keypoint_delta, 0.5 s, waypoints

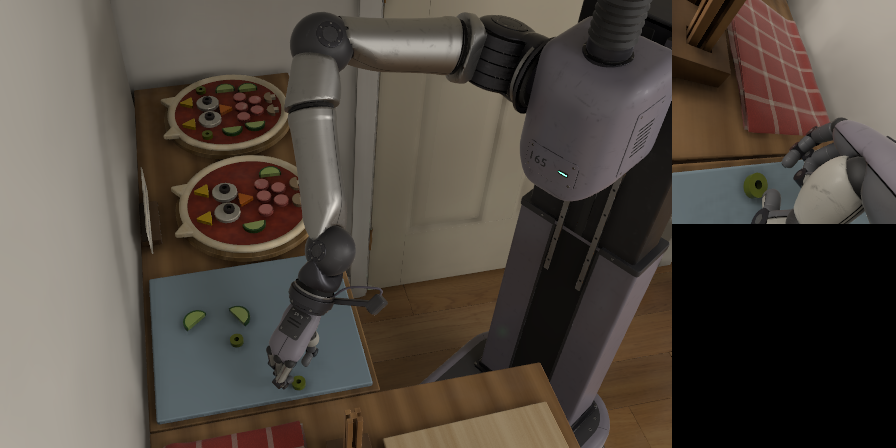R -50 948 608, 0 100 0, -60 0 -80, 14, tips 14 21 90, 14 58 91, 6 36 62, -8 34 55. Base. Camera 987, 1 72 69, 100 -1 0

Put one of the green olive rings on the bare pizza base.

R499531500504499503498499496t500500500i500500500m500500500r500500500 B500500500
